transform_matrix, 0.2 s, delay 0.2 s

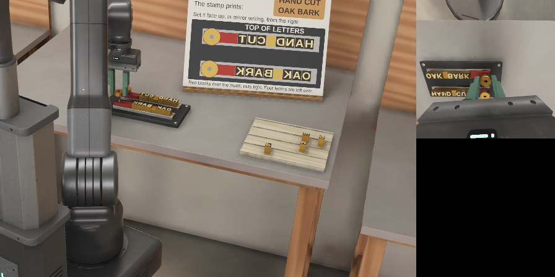R 485 221 914, 1 -1 -100, -31 95 -1, 25. Camera -920 -749 1800, 77 38 -52, 48 -88 7
matrix: -0.950 -0.311 0.005 0.485 -0.311 0.950 -0.006 0.221 -0.003 -0.007 -1.000 0.914; gripper: 0.025

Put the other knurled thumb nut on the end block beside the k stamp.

matrix: -0.952 -0.307 0.005 0.486 -0.307 0.952 -0.005 0.219 -0.004 -0.006 -1.000 0.911; gripper: 0.019
